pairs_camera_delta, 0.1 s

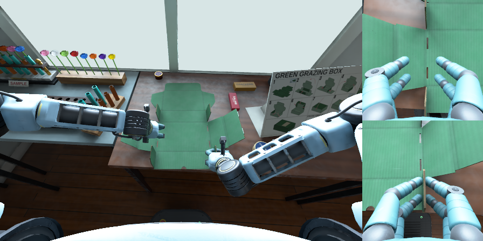R 137 142 593, 1 -1 100, 100 1 -1, 0, tips 19 -6 131, 19 10 132, -19 10 131, -19 -8 131. L -125 52 627, 0 19 98, 100 0 0, 45, tips 19 31 131, 19 -31 131, -19 -31 131, -19 31 131. Base. Head 0 54. Camera 618, 0 -59 -81

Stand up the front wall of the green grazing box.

R: position x=+0 y=+0 z=+0 thumb thumb_x=+0 thumb_y=+30 thumb_z=-21 index index_x=+0 index_y=-44 index_z=-37 middle middle_x=+0 middle_y=-40 middle_z=-33 ring ring_x=+0 ring_y=+41 ring_z=-35 | L: position x=+0 y=+0 z=+0 grip=+1 thumb thumb_x=+0 thumb_y=+0 thumb_z=+0 index index_x=+0 index_y=+0 index_z=+0 middle middle_x=+0 middle_y=+0 middle_z=+0 ring ring_x=+0 ring_y=+0 ring_z=+0 | base forward=+0 left=+0 turn_left=+0.0
